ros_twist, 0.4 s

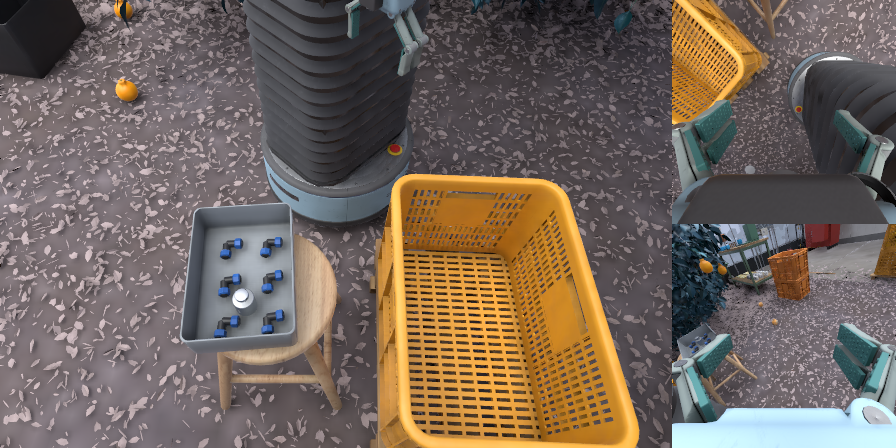R 213 -338 794, 95 13 -29, 6 -97 -23, 120. L 182 277 778, 0 0 -100, 0 -100 0, 118. Camera 700 678 1247, -38 -36 -85, -71 71 1

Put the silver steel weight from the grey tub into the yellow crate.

right_twist: {linear: {x: 0.000, y: 0.000, z: 0.000}, angular: {x: 0.00, y: 0.00, z: 0.00}}
right_gripper: {position: 0.120}
left_twist: {linear: {x: 0.142, y: 0.042, z: 0.025}, angular: {x: 0.03, y: -0.15, z: 0.06}}
left_gripper: {position: 0.065}
